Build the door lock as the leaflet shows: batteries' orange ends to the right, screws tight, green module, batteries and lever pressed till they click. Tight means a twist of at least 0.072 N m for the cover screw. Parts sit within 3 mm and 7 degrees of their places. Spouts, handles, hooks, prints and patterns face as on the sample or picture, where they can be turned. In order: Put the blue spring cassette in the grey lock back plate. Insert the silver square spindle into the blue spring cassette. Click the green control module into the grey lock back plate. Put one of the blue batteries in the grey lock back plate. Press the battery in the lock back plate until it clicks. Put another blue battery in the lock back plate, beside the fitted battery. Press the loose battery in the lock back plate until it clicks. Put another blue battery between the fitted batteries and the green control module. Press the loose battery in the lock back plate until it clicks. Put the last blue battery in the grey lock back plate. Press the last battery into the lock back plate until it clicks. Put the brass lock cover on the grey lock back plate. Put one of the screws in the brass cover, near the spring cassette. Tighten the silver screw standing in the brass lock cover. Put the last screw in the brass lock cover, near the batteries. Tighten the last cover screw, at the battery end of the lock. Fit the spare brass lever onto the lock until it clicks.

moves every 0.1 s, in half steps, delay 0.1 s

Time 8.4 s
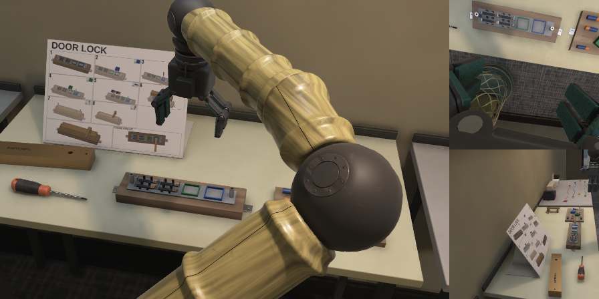C538 R488648458499600500596501473112e536590348

hold
B505500500
B517500500
R500502504 B532500500
B544500500
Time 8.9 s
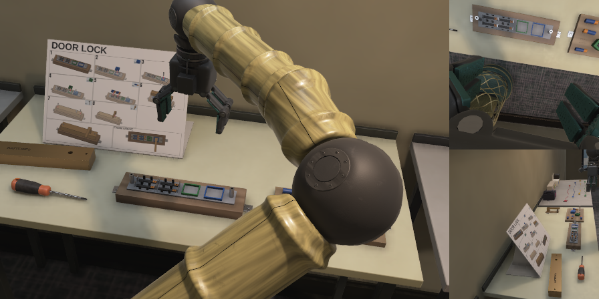C538 R489647463500600500596501473112e537590351

B551500500
B551500500
B545500500
B534500500
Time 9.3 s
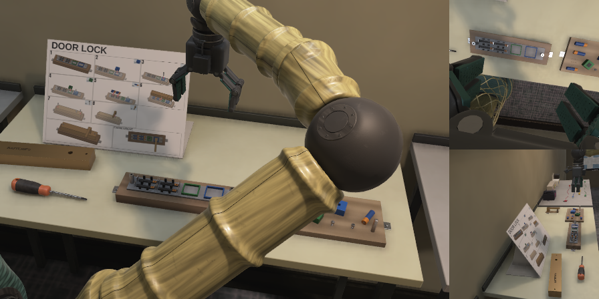C538 R496648485499600500596501473112e542590371

B519500500
hold
hold
hold
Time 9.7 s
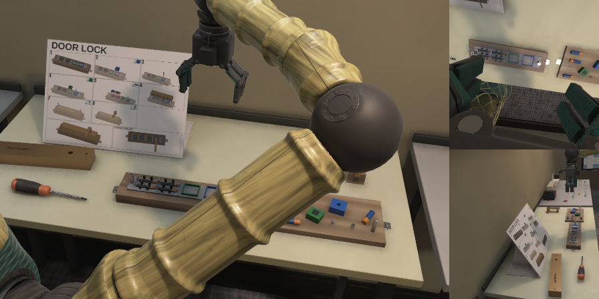C538 R498647491499600500596501473112e545590380

hold
hold
hold
hold
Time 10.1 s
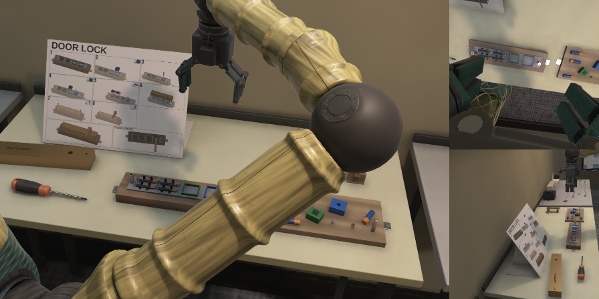C538 R498648491499600500596501473112e545590380

hold
hold
R502500499500502500460
R513508498500508500460
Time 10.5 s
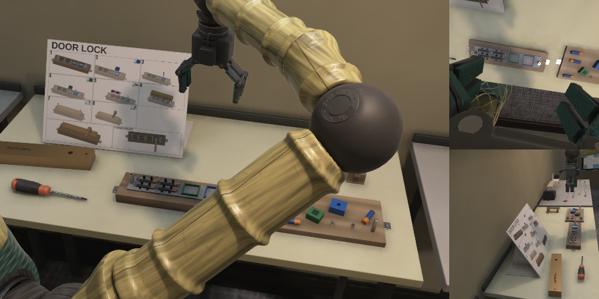C538 R498648491499600500596501473112e545590380

R529518495500516500460
R551532491500528500462
R569540486500540500500e526524472
R582548485500546500500e529530468
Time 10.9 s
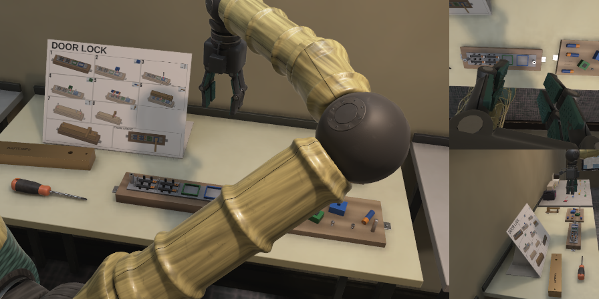C538 R506653489499600500590501457051e547591377

R589554485500548500500e526528467
R589554485499550498500e526528467
R588552484501550497500e523528471
R588552484501550497500e522528472
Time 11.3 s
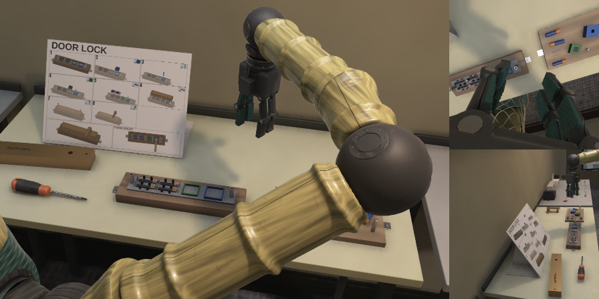C538 R526665486499600500568500427051e553598370

R588552484499552498500e521528474
R589554486500552500500e520526477
R589554486500550500500e519526480
R588552484499550498500e517526480
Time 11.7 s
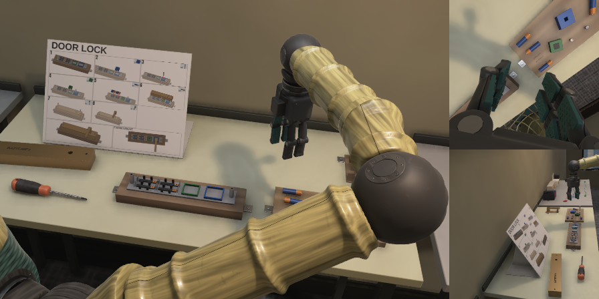C538 R546677482499600500534500406051e558604364

R589552486501550497500e514524484
R587554486501550497500e514524487
R586552485499550498500e513524491
R580554485499546498500e513524494
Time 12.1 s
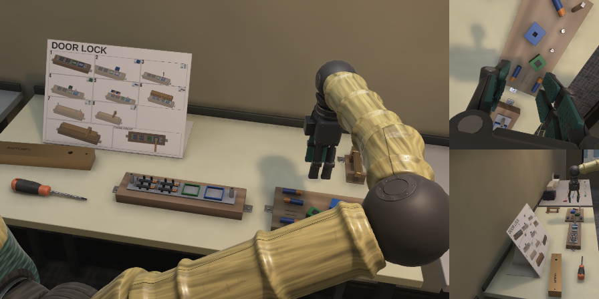C538 R566689479499600500496500400051e562610361

R572558487501540497500
R557556490501532497500
R541550493500524500500
R525540497500516500500
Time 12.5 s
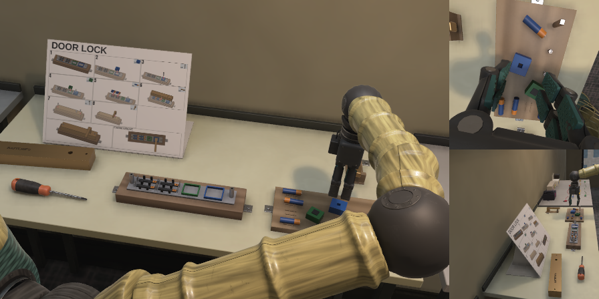C538 R581702476499600500468500405051e564615360

R513530498501508497500e505514502
R504518498e506512499
R499512498
R498506501500500500500
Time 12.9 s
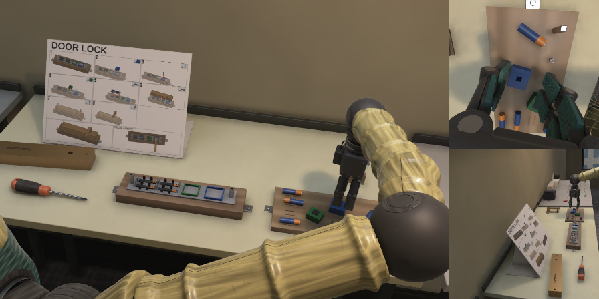C538 R583708476500600500463500407051e566618361

hold
hold
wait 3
R496496502
hold
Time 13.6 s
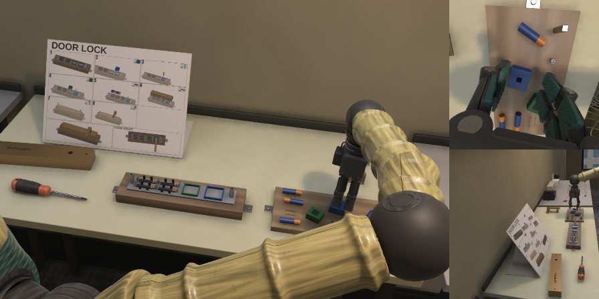C538 R583709476500600500463500407051e566618361

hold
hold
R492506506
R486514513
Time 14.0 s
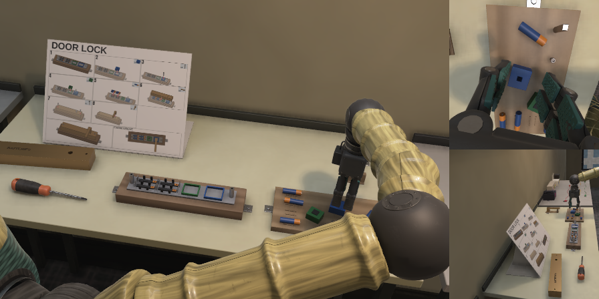C538 R583709476500600500463500407051e566618362

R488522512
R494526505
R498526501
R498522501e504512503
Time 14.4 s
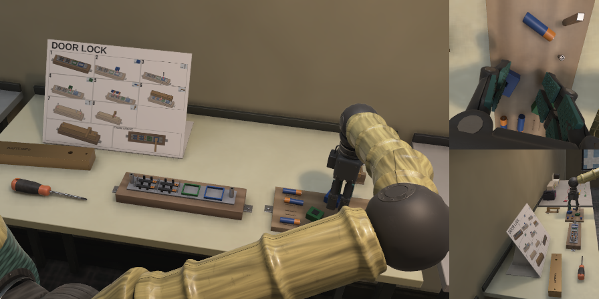C538 R581714478500600500463500407051e565618365

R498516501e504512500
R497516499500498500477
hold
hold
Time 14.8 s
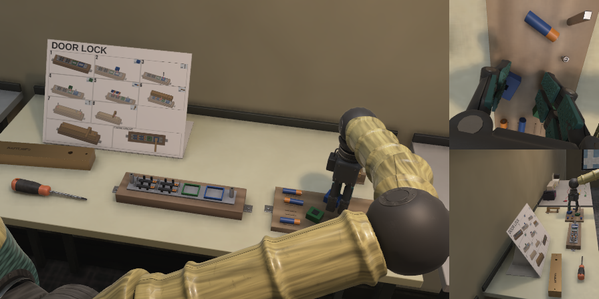C538 R581715479500600502463502407044e566620365

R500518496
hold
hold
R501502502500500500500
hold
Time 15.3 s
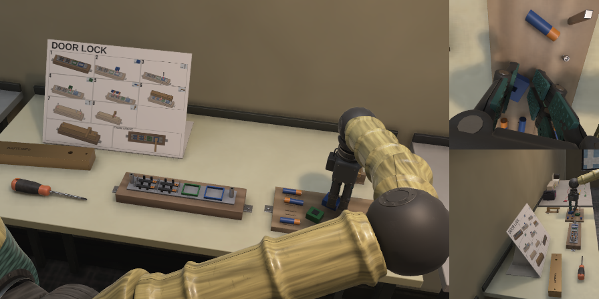C538 R581715479500600502463502407028e566620364

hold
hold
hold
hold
